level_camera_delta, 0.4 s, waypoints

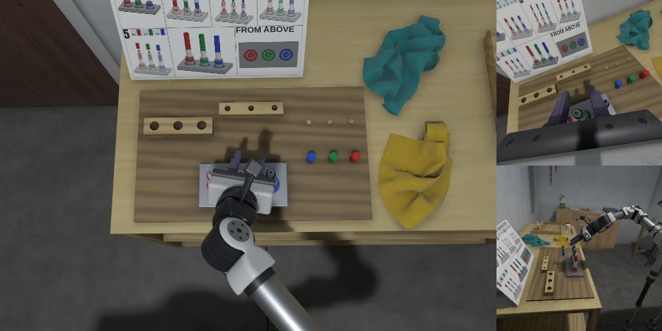R -16 817 199, 13 66 74, 99 0 -17, 35. Base. Camera 1001, -2 97 23, 100 2 0

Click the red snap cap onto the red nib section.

R654553514508508499500 B500500500
